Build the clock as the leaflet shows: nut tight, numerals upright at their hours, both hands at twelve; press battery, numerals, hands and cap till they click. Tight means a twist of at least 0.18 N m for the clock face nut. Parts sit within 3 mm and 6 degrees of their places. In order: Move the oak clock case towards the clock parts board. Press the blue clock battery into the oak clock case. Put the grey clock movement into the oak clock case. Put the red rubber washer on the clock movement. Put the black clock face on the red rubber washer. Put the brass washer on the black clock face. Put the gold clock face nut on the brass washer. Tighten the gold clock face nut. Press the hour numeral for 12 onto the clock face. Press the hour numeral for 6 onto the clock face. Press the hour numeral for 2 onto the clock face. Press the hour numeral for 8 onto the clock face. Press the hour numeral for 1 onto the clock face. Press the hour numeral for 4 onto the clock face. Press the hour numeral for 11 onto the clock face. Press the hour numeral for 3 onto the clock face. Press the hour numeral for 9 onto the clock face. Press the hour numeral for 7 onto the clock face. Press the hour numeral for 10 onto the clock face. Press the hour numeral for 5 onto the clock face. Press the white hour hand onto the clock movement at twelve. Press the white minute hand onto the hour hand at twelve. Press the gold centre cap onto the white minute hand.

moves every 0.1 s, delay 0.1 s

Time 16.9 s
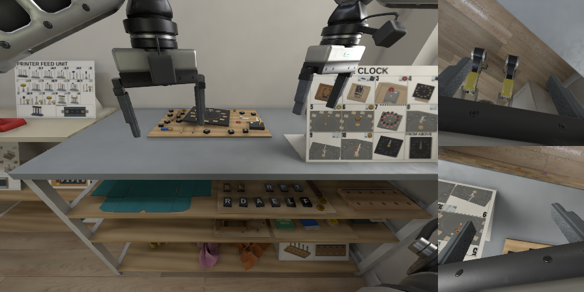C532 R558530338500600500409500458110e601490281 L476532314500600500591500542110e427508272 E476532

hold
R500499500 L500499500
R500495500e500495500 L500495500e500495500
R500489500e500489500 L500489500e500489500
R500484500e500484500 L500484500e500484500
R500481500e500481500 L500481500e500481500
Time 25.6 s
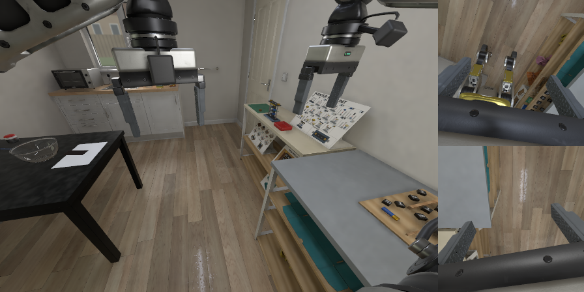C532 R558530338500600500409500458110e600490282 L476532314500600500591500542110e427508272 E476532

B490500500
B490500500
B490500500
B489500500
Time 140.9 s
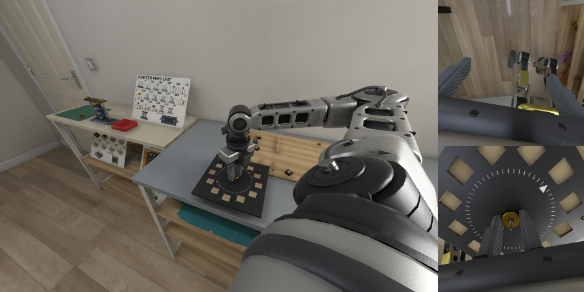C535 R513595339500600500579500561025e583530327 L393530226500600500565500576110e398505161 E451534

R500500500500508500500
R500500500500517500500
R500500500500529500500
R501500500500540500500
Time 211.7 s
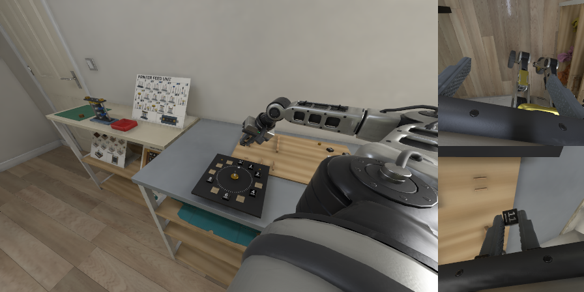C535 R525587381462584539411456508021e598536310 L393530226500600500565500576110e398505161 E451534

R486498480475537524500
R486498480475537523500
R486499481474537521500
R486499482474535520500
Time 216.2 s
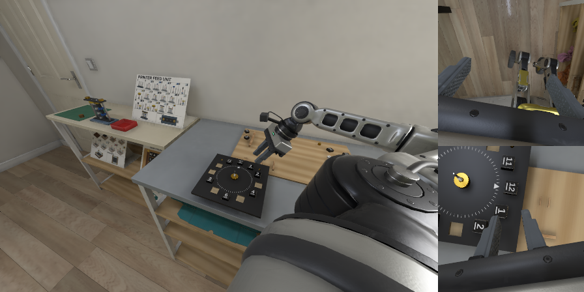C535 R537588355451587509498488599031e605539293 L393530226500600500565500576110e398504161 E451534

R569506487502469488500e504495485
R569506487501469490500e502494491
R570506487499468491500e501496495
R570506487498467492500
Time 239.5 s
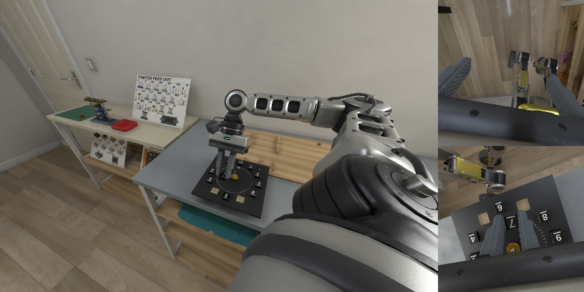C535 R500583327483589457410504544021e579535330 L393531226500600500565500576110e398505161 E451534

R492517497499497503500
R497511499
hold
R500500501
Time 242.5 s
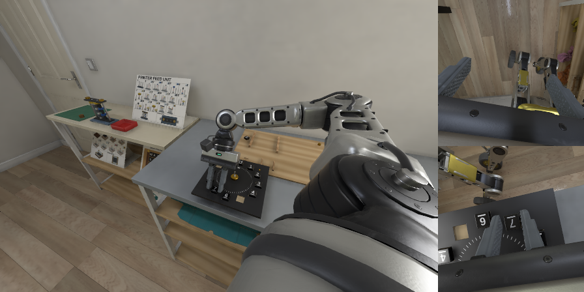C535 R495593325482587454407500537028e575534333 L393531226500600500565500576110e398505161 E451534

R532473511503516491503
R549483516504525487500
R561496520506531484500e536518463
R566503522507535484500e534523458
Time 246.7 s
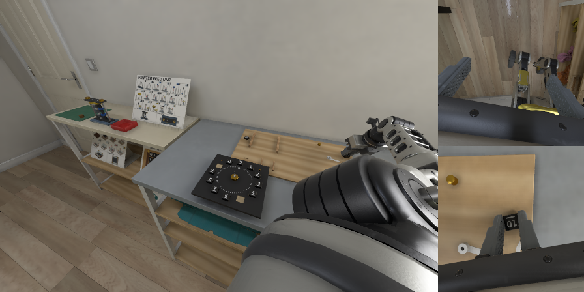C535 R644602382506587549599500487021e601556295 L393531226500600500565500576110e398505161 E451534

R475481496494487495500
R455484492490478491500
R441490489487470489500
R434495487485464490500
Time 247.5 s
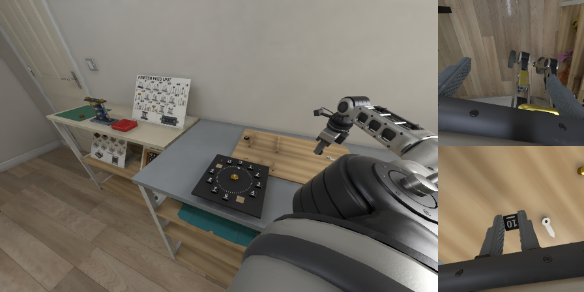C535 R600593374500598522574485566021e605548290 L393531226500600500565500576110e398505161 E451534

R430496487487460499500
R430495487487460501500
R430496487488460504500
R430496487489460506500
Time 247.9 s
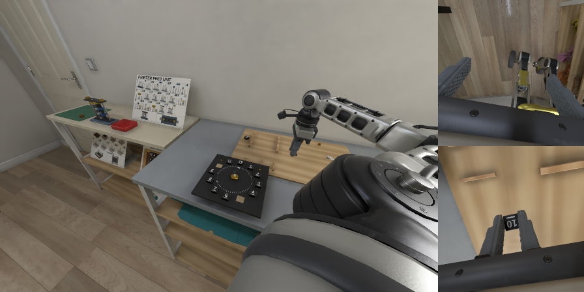C535 R574591369495600504530498595021e602544300 L393531226500600500565500576110e398505161 E451534

R430495487489460507500
R430494487490460509500
R431494488491461512500
R431495488491462514500
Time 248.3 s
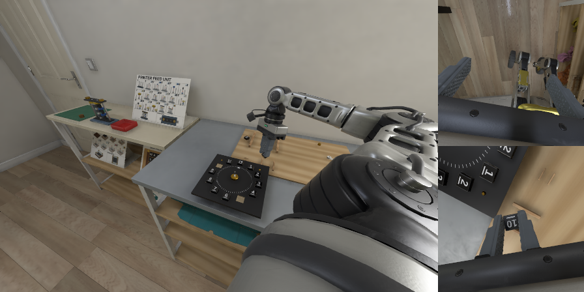C535 R540588362488597480462514592021e593539316 L393531226500600500565500576110e398505161 E451534

R431495488492463515500
R434495488493465516500
R444498490494470515500
R455502492496477513500e469492519
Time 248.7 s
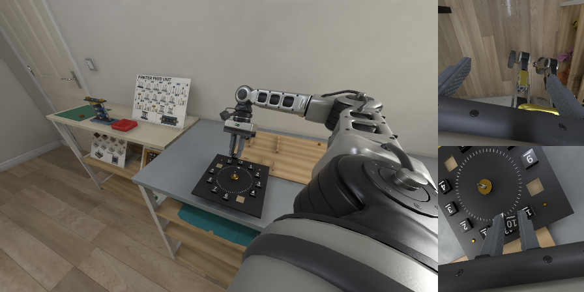C535 R511586357484591461418510556021e577535331 L393531226500600500565500576110e398505161 E451534

R470507495498485510500e478495511
R483510497499491506500e486498507
R493507499499496503500
R498502500
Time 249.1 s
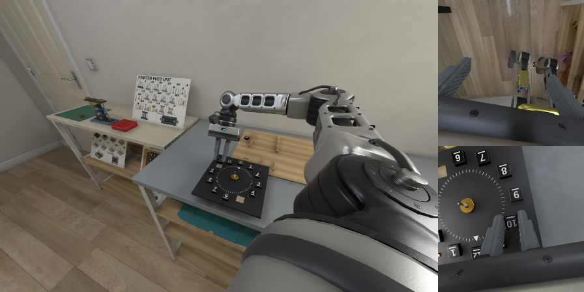C535 R499590355482587454407500537021e567533337 L393531226500600500565500576110e398505161 E451534

hold
hold
R500506501
R500511501
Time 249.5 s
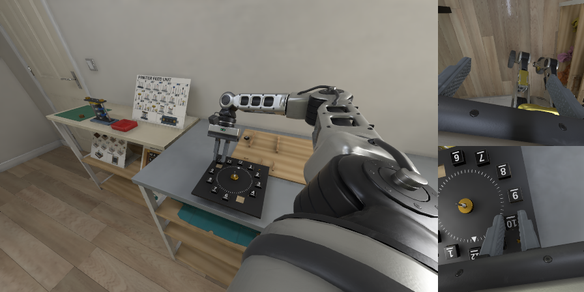C535 R499590355482587454407500537021e566533338 L393531226500600500565500576110e398505161 E451534

R500511500
R500509500
R500508500
R500507500
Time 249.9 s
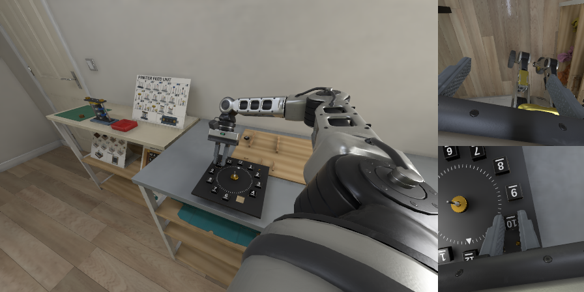C535 R499595355482587453407500537021e566534338 L393531226500600500565500576110e398505161 E451534

hold
hold
hold
R500502501
R500500501
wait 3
R500500501500500500514
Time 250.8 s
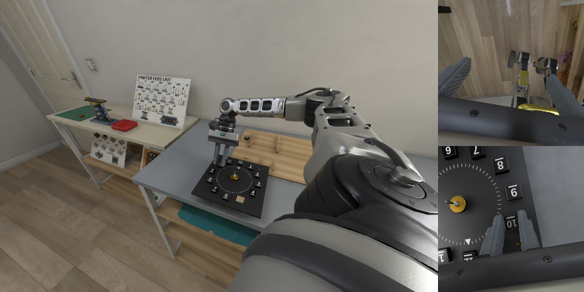C535 R499595355482587453407500537021e566534338 L393531226500600500565500576110e398505161 E451534

R500500501500500500507
hold
hold
hold
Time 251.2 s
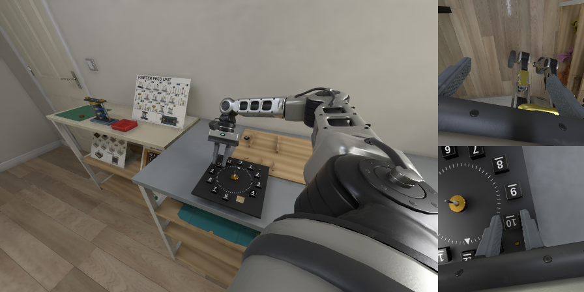C535 R499595355482586453407500537028e566534338 L393531226500600500565500576110e398505161 E451534

hold
R500491500
R501483501501498501500
R507483511507488504500
R513487523512476506500
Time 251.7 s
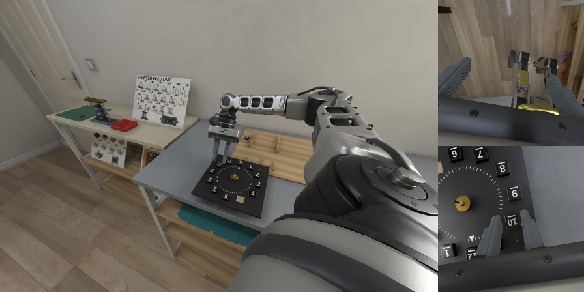C535 R499591356482587454406498533028e566533338 L393531226500600500565500576110e398505161 E451534

R517494531514466507500
R519500535516460508500
R520503536515458506500
R521504537514457504500e493496502
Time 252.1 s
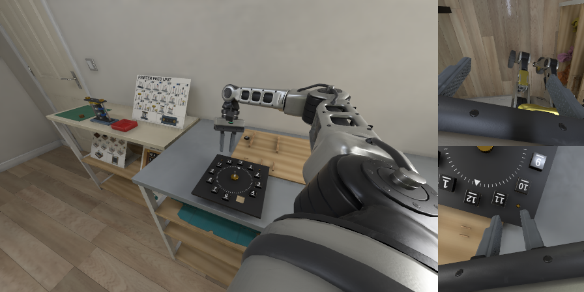C535 R507588370492594468403485479028e565532338 L393531226500600500565500576110e398505161 E451534

R521505537513456503500e492494503
R520505537512455501500
R520505537511455499500
R520504537509455497500
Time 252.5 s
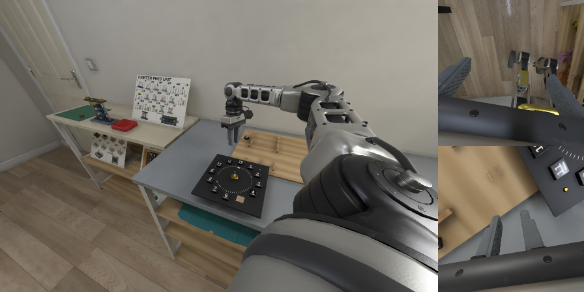C535 R516590386505599485438491422028e561531340 L393531226500600500565500576110e398505161 E451534

R521504537508455494500
R520505537507455493500
R520505536505457491500
R519506535503459490500
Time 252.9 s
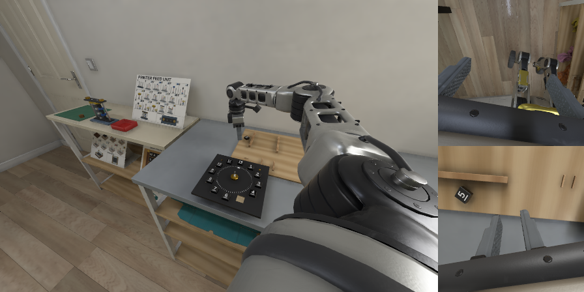C535 R525592402517598503501503400028e557531341 L393531226500600500565500576110e398505161 E451534

R517507531502464489500e486498504
R515508527502470490500e489499503
R512508520501478493500e492503503
R509510513500486495500e494506502
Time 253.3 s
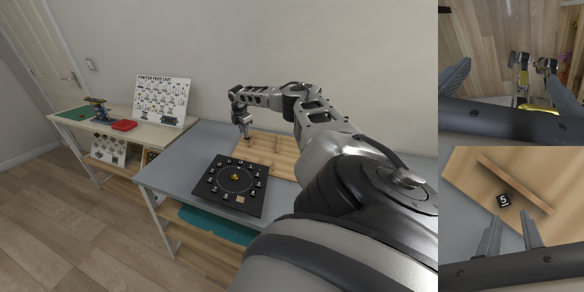C535 R533595415527595517550501413028e552531343 L393531226500600500565500576110e398505161 E451534

R505507507
R501502502501498499500
hold
R500500500
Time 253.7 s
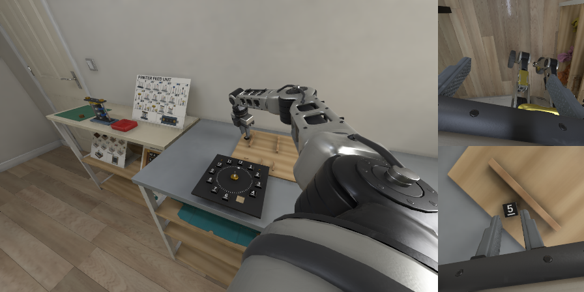C535 R534597418528594520558500418028e550533343 L393531226500600500565500576110e398505161 E451534

R500502501
R501506501500501500500
R503511502
R504513503500501500500
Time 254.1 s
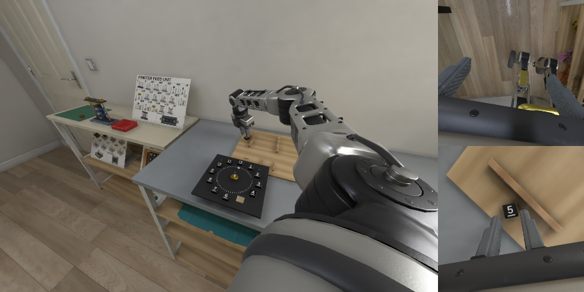C535 R535599418529594519557500418028e550533343 L393531226500600500565500576110e398505161 E451534

R503511502
R502506501
hold
hold
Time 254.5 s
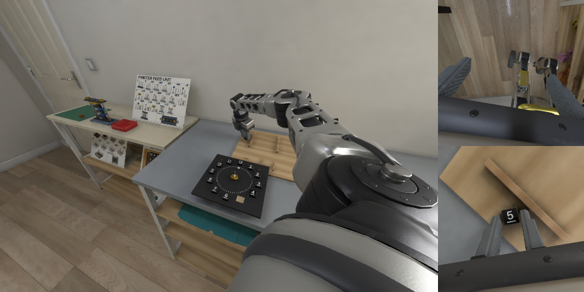C535 R536603419529594519556500417028e548536344 L393531226500600500565500576110e398505161 E451534

R500500500500500500472
hold
hold
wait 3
R499490498
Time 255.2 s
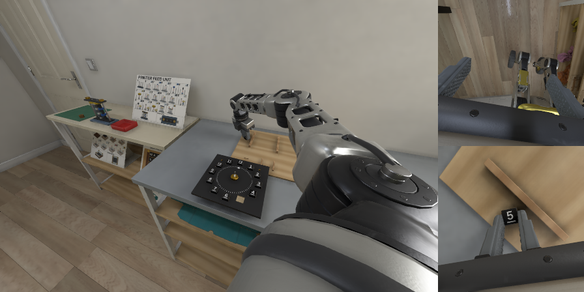C535 R536603419529594519556500417021e548536344 L393531226500600500565500576110e398505161 E451534

R496480494500499501500
R489477482499495501500
R482478469499491501500
R475478458499488501500
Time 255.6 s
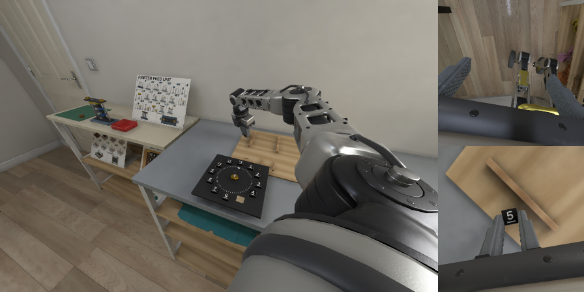C535 R535597417527594520558500418021e554533342 L393531226500600500565500576110e398505161 E451534

R469479448498486501500
R467482445497485501500
R469486449498486501500
R476494460498489500500
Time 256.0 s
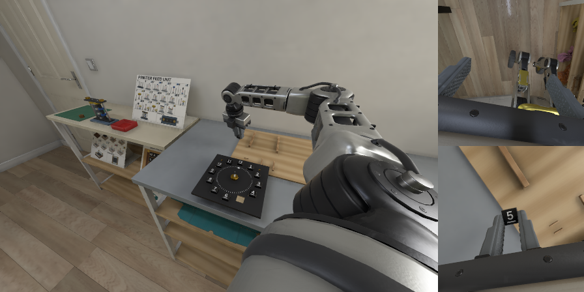C535 R521587394521595524574500433021e567531337 L393531226500600500565500576110e398505161 E451534

R485503474499493500500
R492506487499496501500e501497498
R497504495
hold
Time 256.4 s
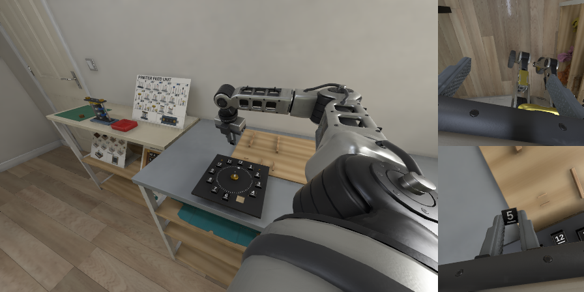C535 R514586382518595525582500442021e569531336 L393531226500600500565500576110e398505161 E451534

hold
hold
B500500496
B500500484
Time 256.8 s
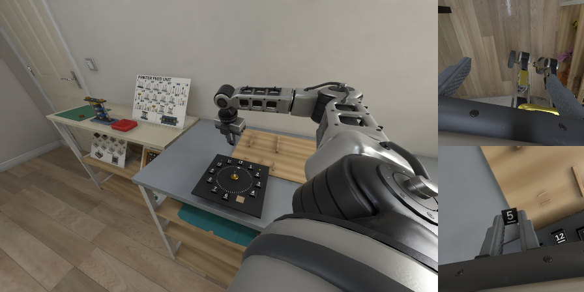C535 R514587381517595525582500443021e569531336 L393531226500600500565500576110e398505161 E451534

B500500468
R502500500 B500500454
R502500500 L500500501 B500500442
L500500501 B500500435
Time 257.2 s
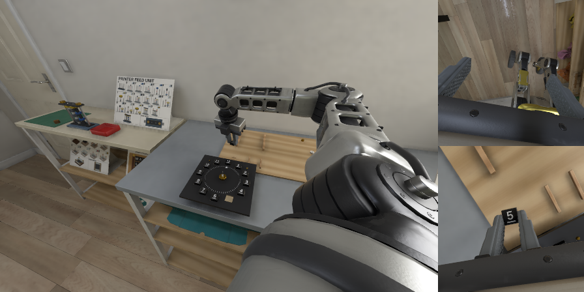C535 R514587381517595525582500443021e567531338 L393531226500600500565500576110e400505158 E451534

R501500500500501500500 B500500431
B500500432
B500500436
B500500444
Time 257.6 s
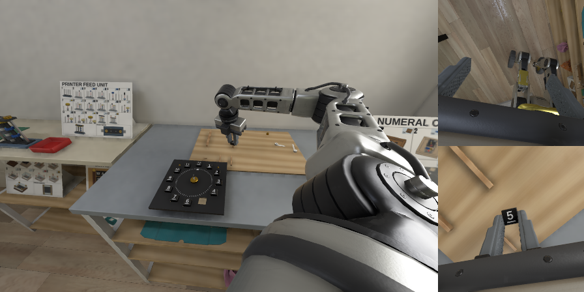C535 R514587381517595524582500442021e567531337 L393531227500600500565500576110e400505158 E451534

R499500500 B500500455
B500500469
R499500500500500499500 L500500499 B500500485
R498500500500499499500
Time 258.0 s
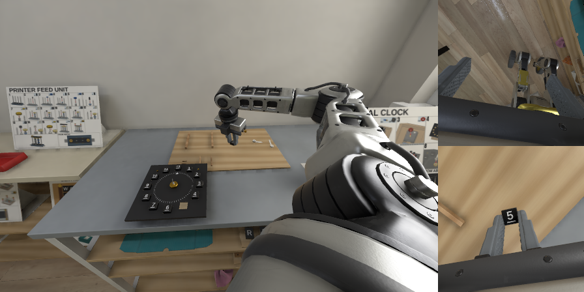C535 R514587381517595524582500442021e569531336 L393531227500600500565500576110e398505160 E451534

hold
hold
hold
R496500493500498500500
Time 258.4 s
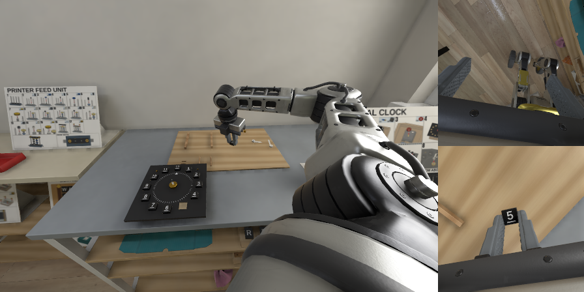C535 R514587381518595525582499443021e569531336 L393531227500600500565500576110e398505161 E451534

R490500484500495500500
R484500472500492500500
R478500462500490501500
R472499454500488501500
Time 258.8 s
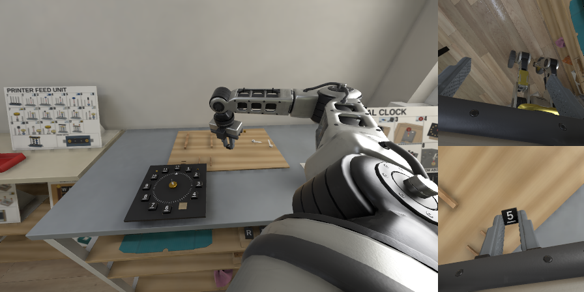C535 R508587372516595526587499451021e569531336 L393531227500600500565500576110e398505161 E451534

R469499449500486500500
R468500446500485500500e479492509
R468500445500485500500e472488510
R468500445500485500500
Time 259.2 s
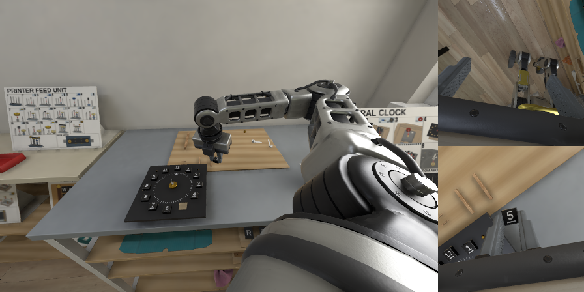C535 R495587349509595530595500470021e563529339 L393531227500600500565500576110e398505161 E451534

R468500446500485500500
R468500447500485500500
R469501449501486500500
R474503457501488500500
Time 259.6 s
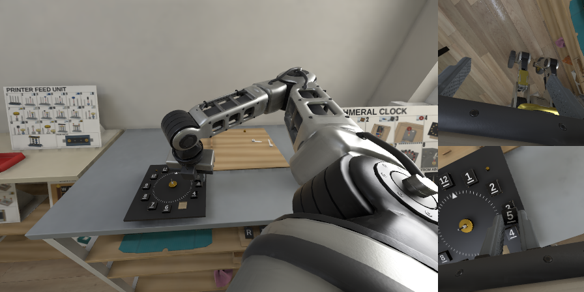C535 R481586326502594533600500493021e545523343 L393530227500600500565500576110e398505161 E451534

R480505466501490500500
R486508477501493500500e468497498
R492509487
R496506494500499500500
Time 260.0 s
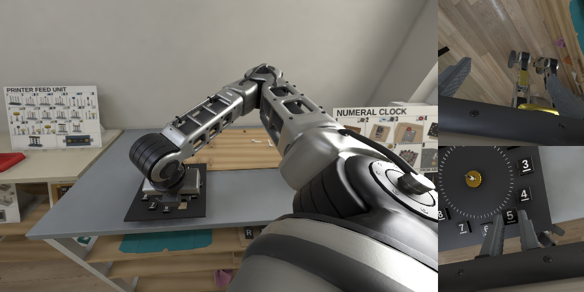C535 R474589313498594535600500505021e525522343 L393530227500600500565500576110e398505161 E451534

hold
hold
hold
R500506501
R500511501
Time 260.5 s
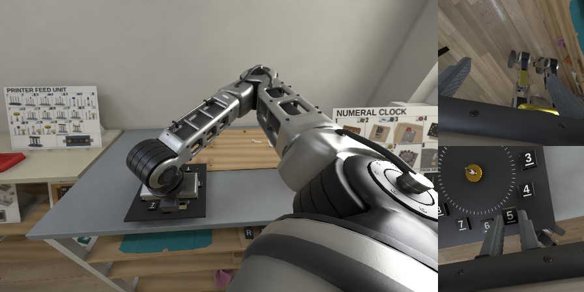C535 R473590312498594535600500506021e523522343 L393531227500600500565500576110e398505161 E451534

R500512500
R499510500
R500508500
R500506500
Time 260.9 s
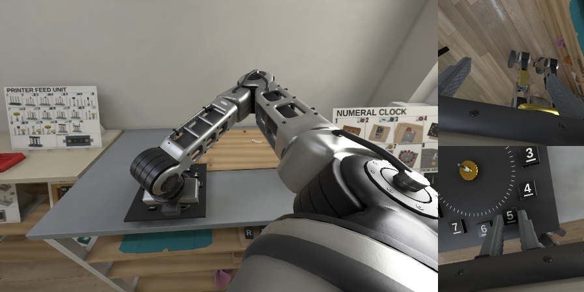C535 R473595312498594535600500506021e522525343 L393531227500600500565500576110e398505161 E451534

R500505500
hold
R500505500499499500500
hold
hold
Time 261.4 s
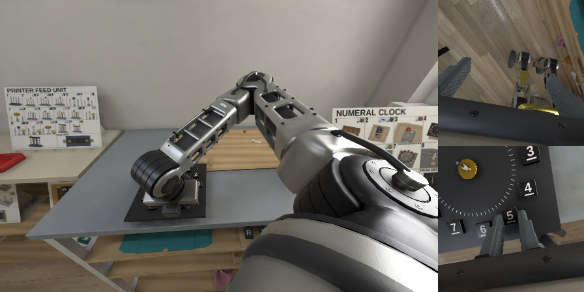C535 R473595312498594535600500506021e522525344 L393531227500600500565500576110e398505161 E451534

R500502500
R500500500
hold
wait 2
R500500500500500500514
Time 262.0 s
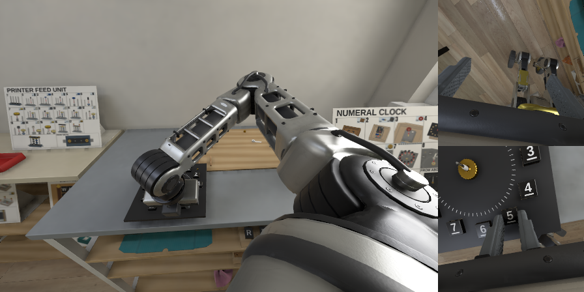C535 R473595312498594534600500506021e522525343 L393530227500600500565500576110e398505161 E451534

R500500500500500500507
hold
hold
hold
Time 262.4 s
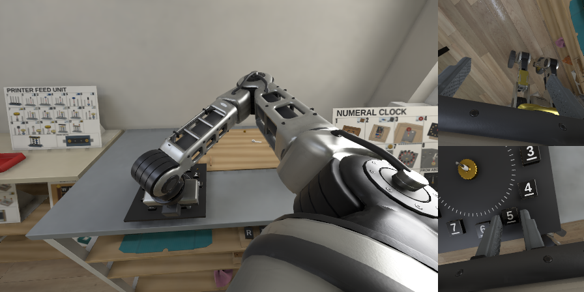C535 R473595312498594534600500506028e522525343 L393530227500600500565500576110e398505161 E451534

hold
R500491501
R502482504
R512481517499503501500
R523486532498507501497
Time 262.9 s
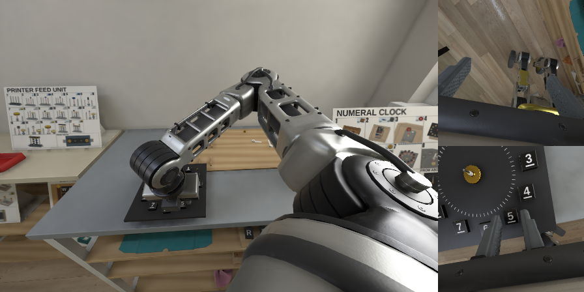C535 R474590313498594534600500506028e524523343 L393531227500600500565500576110e398505161 E451534

R532493544497510501500
R537500550498511501500e569510492
R538503553498511501500
R538504553498511501500
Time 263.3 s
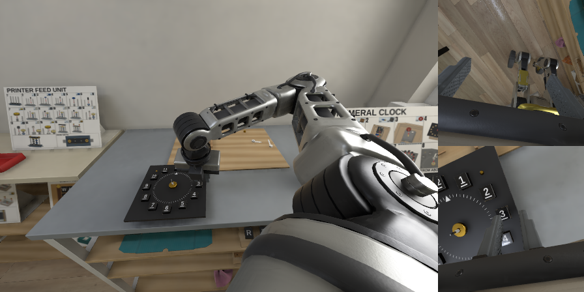C535 R488588333501595530600502491025e551526343 L393531227500600500565500576110e398505161 E451534

R538505553498511500500
R538504553498511500500
R538504554498511500500
R538504554498511500500
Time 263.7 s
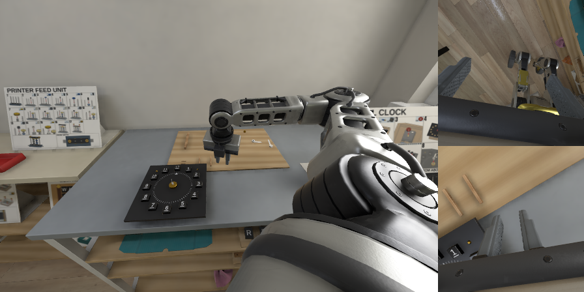C535 R505590357505597526597502474025e572532335 L393531227500600500565500576110e398505161 E451534

R537504554499511500500
R537504554499512500500
R538504553499512500500
R538504553499511500500
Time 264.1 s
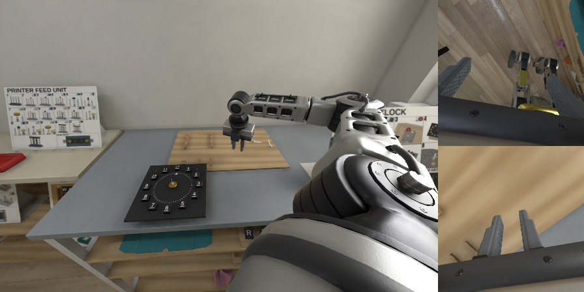C535 R522592380508597521591502458025e578535331 L393531227500600500565500576110e398505161 E451534

R536504553499511500500
R533505550499511500500
R528506543500509500500e480494512 Le500500500
R522507534500506499500
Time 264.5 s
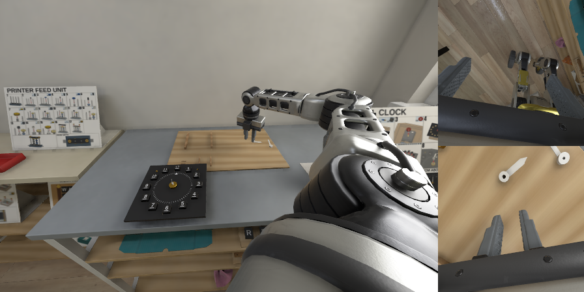C535 R536594400511598517583501445025e574534333 L393531227500600500565500576110e398505161 E451534

R514507524501504499500
R508510514501503499500
R503506508
hold
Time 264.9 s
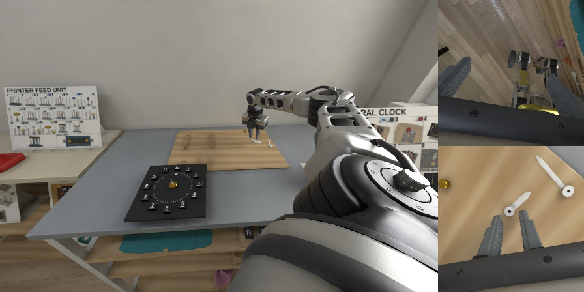C535 R544598411513598516579500438025e567533337 L393531227500600500565500576110e398505161 E451534

hold
R499500500
R499501500
R500506501
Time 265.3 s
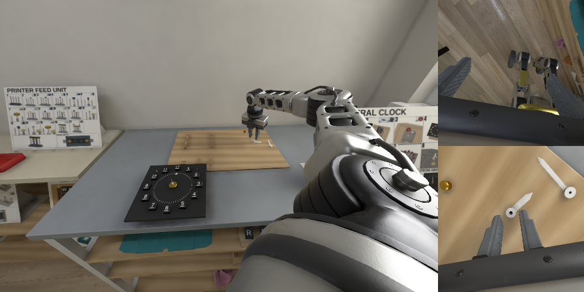C535 R544598411513598517579500439025e567533338 L393531227500600500565500576110e398505161 E451534

R501511502
R502513502
R501511502
R500507501
